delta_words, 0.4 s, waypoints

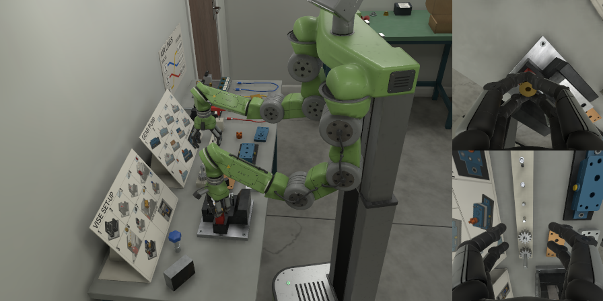R -160 1065 1518, 0 100 0, 99 -1 -16, 69, tips 19 -43 147, 18 43 147, -18 43 147, -18 -43 146. L -104 1081 1104, 1 100 0, -52 0 85, 0, tips 20 1 144, 18 -6 146, -18 -1 145, -18 6 146. Base. Camera 1196, -4 59 81, 100 7 0

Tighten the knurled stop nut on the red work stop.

R right 0 open 1t500500500i500500500m500500500r500500500 L left 1 up 1 away 1 ccw 3 open 26t498520503i500484501m500478502r500514501 B500500500
